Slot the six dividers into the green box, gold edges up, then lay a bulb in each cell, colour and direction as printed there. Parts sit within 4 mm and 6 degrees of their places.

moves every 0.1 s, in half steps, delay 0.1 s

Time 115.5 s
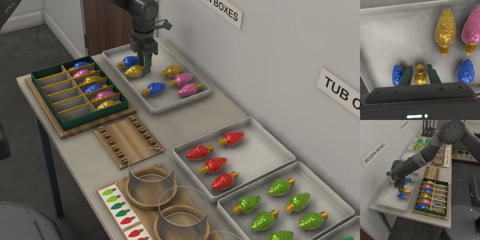C541 R477730584500600500555500416038e421606548

hold
hold
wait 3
R498484498
R498466498
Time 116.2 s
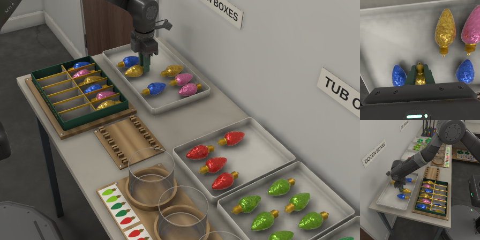C541 R477730584500600500555500416019e421606548

R500448498
R496440497
R473442493
R444452487
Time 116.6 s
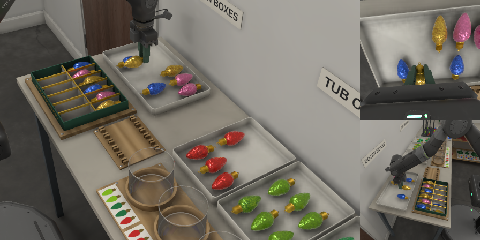C541 R476719584500600500554500416019e419600546

R413466481
R388478476
R376490474
R371496472
